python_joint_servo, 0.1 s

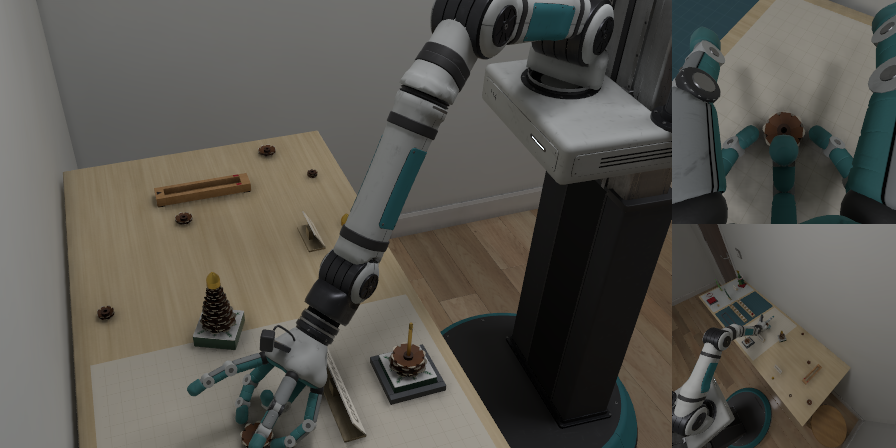R joints -34 64 81 -1 -17 145, 724 442 27, 65 44 -62, -9 -77 -63, 85, tips 0 -94 146, 104 -33 136, 21 29 147, 12 -17 94, -35 -11 147. Torso joints 760. Base. Camera 785 1111 891, -20 -77 -60, -97 25 0
arm.servo_j([-0.585, 1.122, 1.411, -0.017, -0.294, 2.528])
arm.gripper.move(0.085)
arm.move_thumb(0.000, -0.094, 0.146)
arm.move_index(0.104, -0.033, 0.136)
arm.move_middle(0.021, 0.029, 0.147)
arm.move_ring(0.012, -0.017, 0.094)
arm.move_little(-0.035, -0.011, 0.147)
torso.move(0.760)
base.move(0.000, 0.000, 0.000)

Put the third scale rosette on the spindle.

arm.servo_j([-0.586, 1.137, 1.392, -0.014, -0.291, 2.526])
arm.move_index(0.103, -0.034, 0.136)
arm.move_middle(0.021, 0.030, 0.147)
arm.move_ring(0.012, -0.017, 0.093)
